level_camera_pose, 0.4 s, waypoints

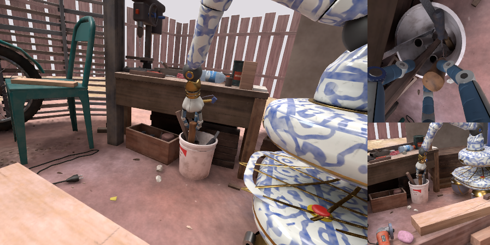R 72 270 812, 14 93 34, -34 37 -86, 38, tips 0 -33 147, 21 11 153, -21 11 153. Camera 547, 3 31 95, 100 -10 0
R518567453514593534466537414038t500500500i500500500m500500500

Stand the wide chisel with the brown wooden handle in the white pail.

R518577453514593535466537414023t500500501i489498497m511498497
